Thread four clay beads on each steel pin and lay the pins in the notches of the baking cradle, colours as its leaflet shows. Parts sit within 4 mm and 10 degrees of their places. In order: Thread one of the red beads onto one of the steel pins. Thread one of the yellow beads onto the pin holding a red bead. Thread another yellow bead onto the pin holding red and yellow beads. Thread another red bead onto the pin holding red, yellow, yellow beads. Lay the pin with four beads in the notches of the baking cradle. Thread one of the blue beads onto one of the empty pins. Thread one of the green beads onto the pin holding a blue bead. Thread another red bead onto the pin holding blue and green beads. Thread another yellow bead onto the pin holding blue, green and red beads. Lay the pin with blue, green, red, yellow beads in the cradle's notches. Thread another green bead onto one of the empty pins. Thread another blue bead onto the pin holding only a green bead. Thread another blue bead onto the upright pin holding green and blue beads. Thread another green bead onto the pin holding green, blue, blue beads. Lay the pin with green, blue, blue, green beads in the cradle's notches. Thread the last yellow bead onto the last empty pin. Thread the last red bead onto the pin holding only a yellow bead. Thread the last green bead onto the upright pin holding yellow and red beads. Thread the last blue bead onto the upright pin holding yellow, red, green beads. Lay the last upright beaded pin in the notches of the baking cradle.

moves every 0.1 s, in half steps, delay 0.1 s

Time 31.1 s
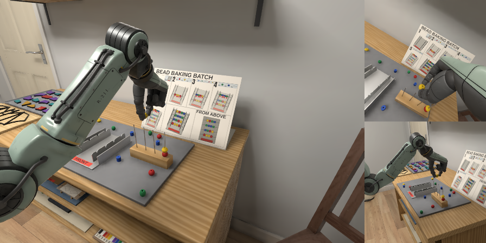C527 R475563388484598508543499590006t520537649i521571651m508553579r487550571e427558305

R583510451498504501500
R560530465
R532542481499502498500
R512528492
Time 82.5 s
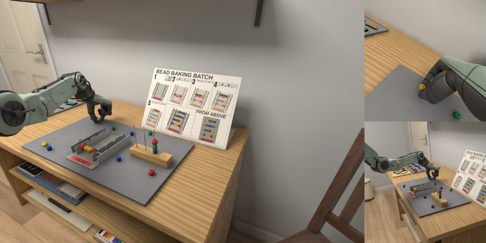C527 R399604460484598508546500589006t520537649i521571650m508553586r487548576e399542341

R516472486t501506499i501495499r500500497
R534456470t501505499i501496499m500500497r500501498
R552454453
R564456440t500505499m500500499
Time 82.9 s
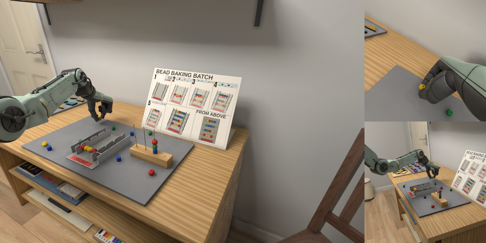C527 R403598457485598508546500589006t520537649i522572650m508553582r487549573e400545337

R569458437i500495499
R569458437t500506499i500494499
R569460437
R571462436t501507499i501493498m500500499r500501499
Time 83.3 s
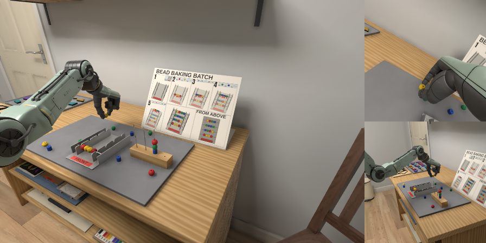C527 R418588444484598509546499589006t520537649i521572651m508553581r487549572e406552326

R569462437
R569462437m500500498r500501498
R571462436
R573464435
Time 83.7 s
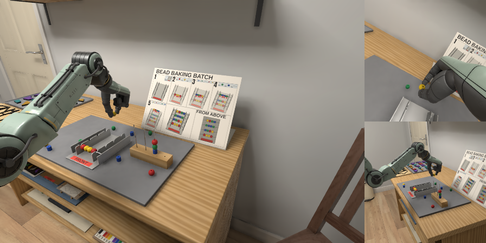C527 R433580429484598509546499589006t520537649i521571650m508553580r487550571e411556318

R573464435
R571466436
R571468434
R573468434
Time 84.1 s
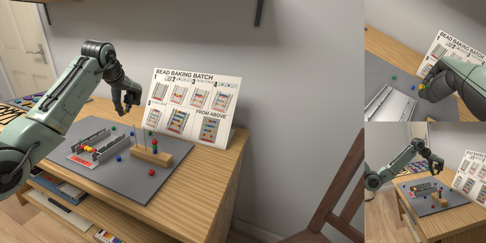C527 R449572415484598509546499589006t520537649i521572650m508553579r487551570e416557313

R575470435
R575472435
R575476433
R576482432
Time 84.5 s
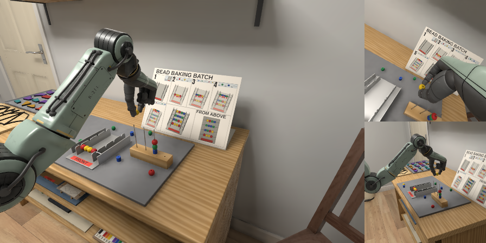C527 R465565400484598509546499589006t520537649i521572650m508553579r487551570e422558309

R575492433
R569506437
R552526453
R529538473
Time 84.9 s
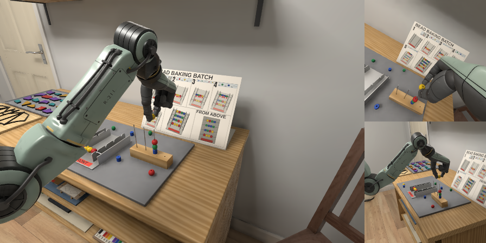C527 R481563385484598508545500589006t520537649i521571650m508553579r487551570e429557304

R511528488
R503510497499500498500
R500500500
hold
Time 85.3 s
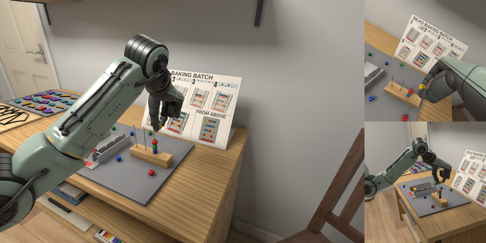C527 R485569382484598508545500589006t520537649i521571650m508553579r487551570e428558301

hold
hold
R486500509
R476502516
R478504516
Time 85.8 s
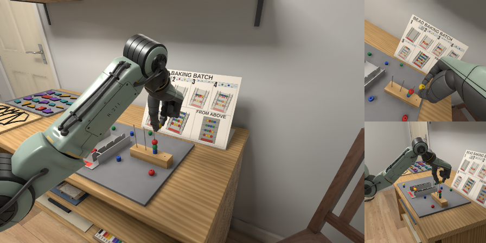C527 R484569382485598508545500589006t520537649i521571650m508553579r487551570e428558301

R486506509
R493508504
R498510501
R500514500
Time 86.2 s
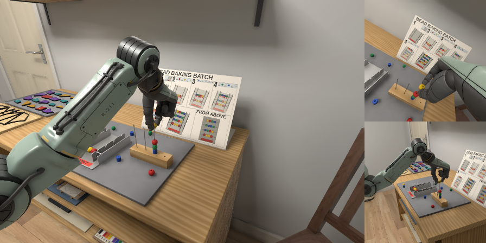C527 R481570385485599508545500589006t520537649i521571650m508553579r487551570e426559301

R500514500
hold
hold
hold
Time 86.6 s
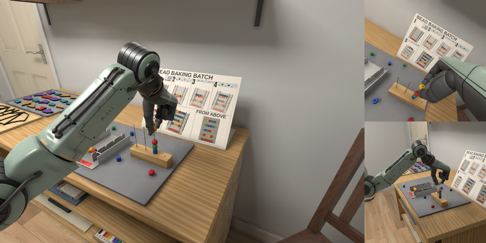C527 R481573385485598508545500589006t520537649i521571650m508553579r487551570e425559300

R500518500t500504499i501497499
R499534498t500501500i500499500
R499538498t500499500i500501500
R499532498t500499500
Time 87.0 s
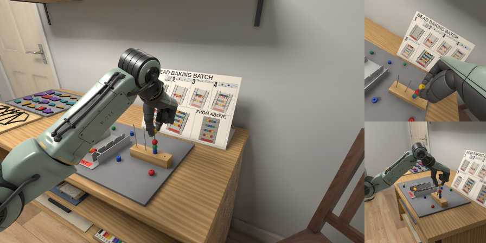C527 R481577385485598508545500589007t520537649i521572651m508553579r487551570e424560299

R499518498t500499500i500501500
R500506500t500499500
Rt500495500i499506500m500500501
Rt500493499i499509499m500499504r500499505
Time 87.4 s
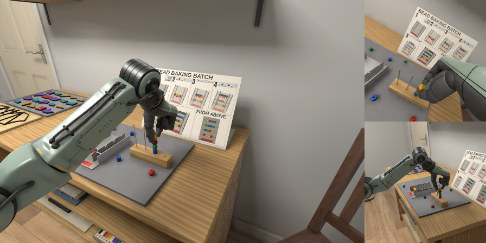C527 R481581384485598508545500589009t520535649i521573651m508553579r487551570e422561298

Rt500495499m500498505r500499506
Rm500498505r500498507
Rt500502500i499500500m500499504r500499505
R498498501495500491500i500498500m500500503
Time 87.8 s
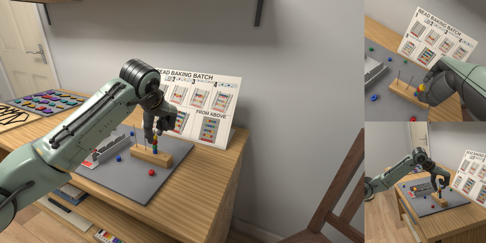C527 R481581384485599508545500589018t520530649i520582650m508551584r487549576e422561298

R494498502489500480500m500500503r500500502
R492500503487500475500i500499500m500501502
R492500503486500471500m500501502
R493500504483500468500
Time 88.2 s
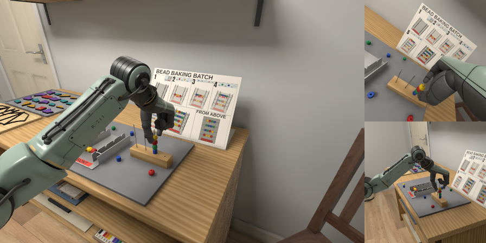C527 R480581384497600502545500589015t520532649i520581650m508551588r487548579e419561298

R493500504483500468500m500501502
R491502503484500470500
R492504503485500469500
R493504504485500467500
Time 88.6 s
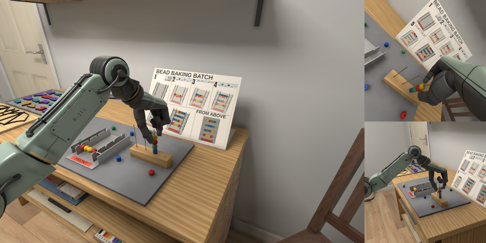C527 R480581385521597489546501589016t520532649i520581650m508552589r487548579e414562298

R492506503483500468500
R492506503484500470500
R493506504485500469500
R495506504487498473500
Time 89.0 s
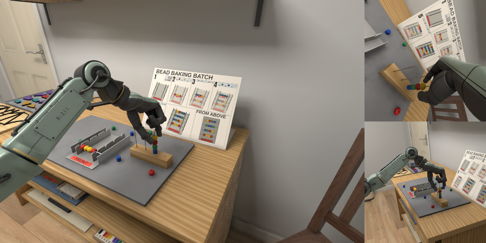C527 R479582385544587477546500589016t520532649i520581650m508552590r487548579e409563298

R496504501489498479500
R498502501494500487500
R498502501
hold
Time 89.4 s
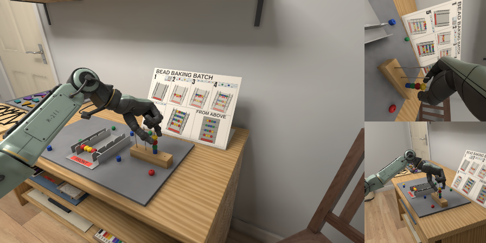C527 R479582385557577471545500589016t520532649i520581650m508552590r487548579e407563297

hold
Rt500501500
Rt500505500i501496500
hold
Rt500505500i501496500
Rt500505500i500496500
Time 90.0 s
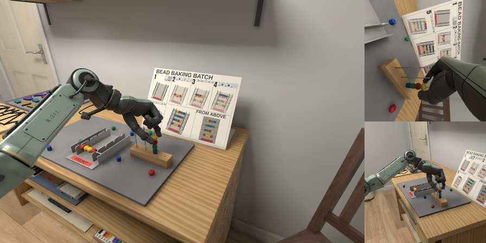C527 R479582385557577471545500589011t520535649i521578650m508552590r487548579e407563297

Ri500496500
Rt500504500i500496500
Rt500502499i500499499
Rt500505498i500495498m500500498r500500498
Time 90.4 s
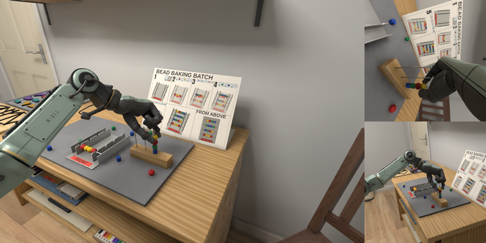C527 R479582385557577471545500589006t520539649i521575650m508552590r487548579e407563297

Rt500507498i501494498m500499496r500500496
hold
Rm500500496r500500496
Rm500500496r500500497
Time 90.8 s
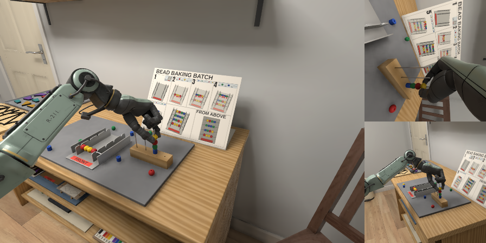C527 R479582385557577471545500589004t520540648i521574650m508552587r487549576e407563297

Rm500500496r500500497
R500500500501500502500m500500496r500501497
hold
Rm500500496r500501497
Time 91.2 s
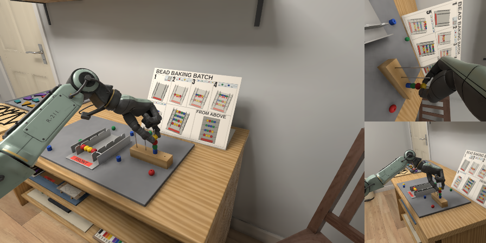C527 R479582385557577471545500589004t520540649i521575650m508552582r487549572e407563297

hold
R500500500501500502500
R504498499506500513500m500502498r500501498
R506496498513500525500
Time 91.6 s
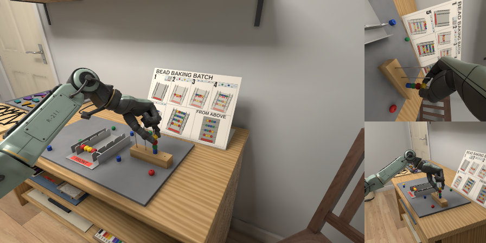C527 R479582385556578471545500589004t520540649i521575650m509552578r487550570e407563297

R505494496513500525500
R503492497510500518500
R500480500505500509500
R498466501
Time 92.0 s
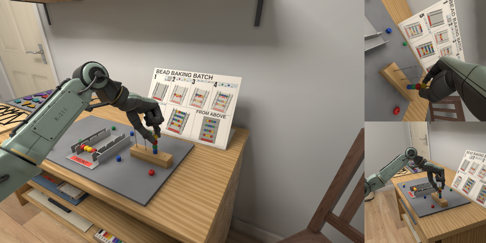C527 R479582385542588479545500589005t519540649i521575650m509554577r487551568e409563297

R498460501
R500460500
R500474500
hold
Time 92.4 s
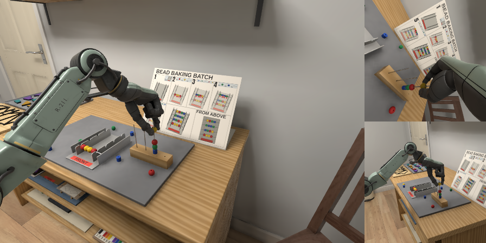C527 R479574385542589479545500589005t520540649i521575650m509554577r487551568e411562300

R498502501
R498508501
R500508500
R502506499
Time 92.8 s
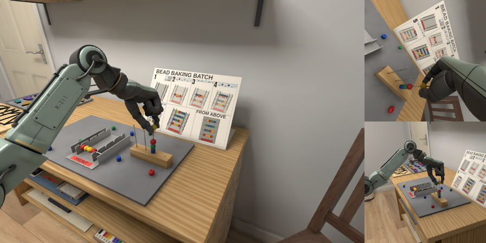C527 R479573385541589479545500589005t520540649i521575650m509554577r487551568e411562301

hold
hold
hold
R513502494501500502500
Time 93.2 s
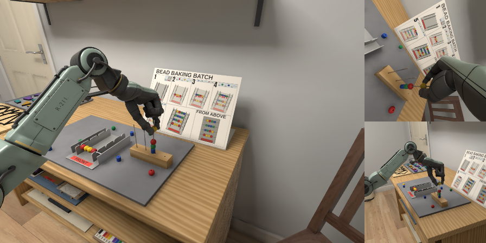C527 R479574385541588479545500589005t520540649i521575650m509554577r487551568e411562301

R527504485504500505500
R538508481504500507500
R542512480505500509500
R541518478505500509500
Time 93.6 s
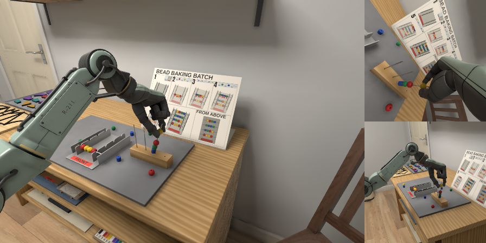C527 R485575382538591481545500589005t520540649i521575650m509554577r487551568e413562299

R541522478505500509500
R539526478505500509500t501505499
R538530481505500509500
R534536482506500511500
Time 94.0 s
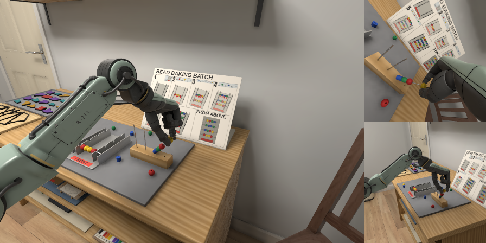C527 R494581377531594484545500589005t520540649i521575650m509554577r487551568e416562297

R530540484506500511500t501506498
R523542488506500511500
R518542490506500511500
R511526494504500507500
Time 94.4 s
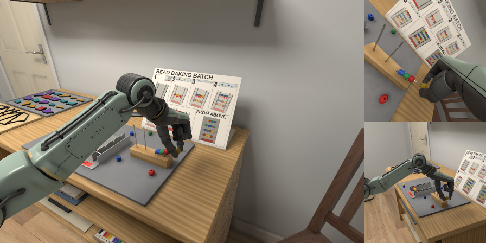C527 R500590374522597488545500589005t520540648i521575650m509554577r487551568e419562296

hold
hold
hold
R502498499506500513500
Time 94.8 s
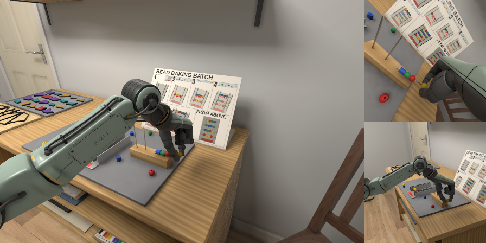C527 R500592374520597490545500589005t520540648i521575650m509554577r487551568e419562295

R506498498513500525500t501508498i501491498r500501500
R509498495516500530500t501509498
R507496496517500532500i501490498m500500499
R506494498515500533500
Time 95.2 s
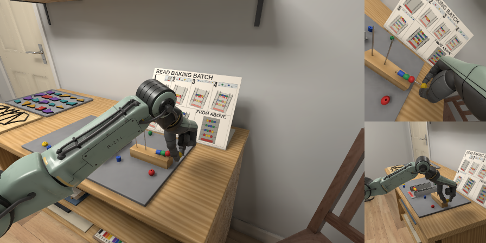C527 R501592373501600500545500589005t520541648i521574650m509554577r487552568e424561295

R506494498515500533500
R505492496517500532500
R505492496516500530500
R500486500515500531500
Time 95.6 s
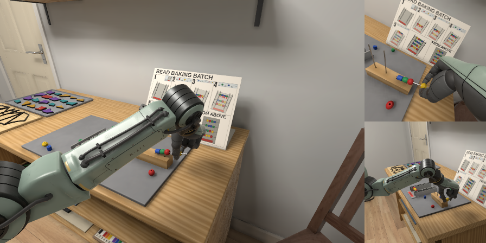C527 R501591373477597512545500589005t520540648i521574650m509554576r487552568e432558296

R495478504515500533500
R493474504517502532500
R489472506517502532500
R482470508517500532500
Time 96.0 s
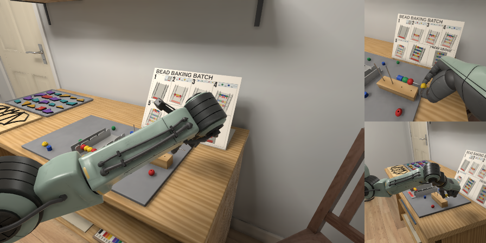C527 R498585375454586524546500589005t520540648i521574650m509554576r487552568e438556296

R474470511515498531500
R473474513513500525500
R475480513511500520500
R485488507506500511500
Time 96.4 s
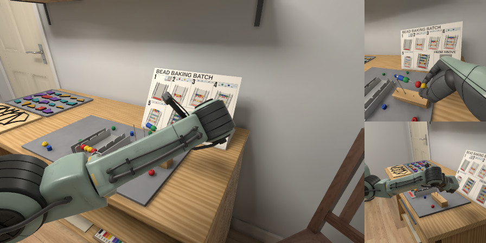C527 R492579378437571532545500589005t520540648i521574650m509554576r487552568e441555295

R496496501501500504500
R500500500501500502500
hold
hold
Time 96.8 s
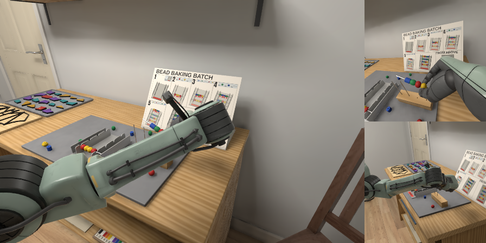C527 R491577378435568533545500589005t520540648i521574650m509554576r487552568e440555295

R468494485494500496500
R434492472487500492500
R411496473482500489500
R399500481477500489500
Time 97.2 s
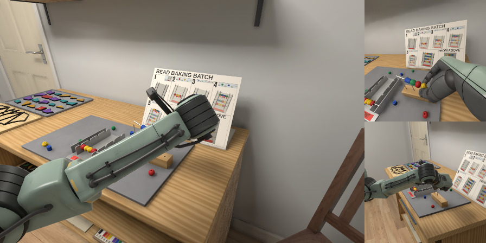C527 R482577374438573529546504589005t520540648i521574650m509554576r487552568e434558293

R394504493475500487500
R394508506474498485500
R399510519474498485500
R405510530475498487500
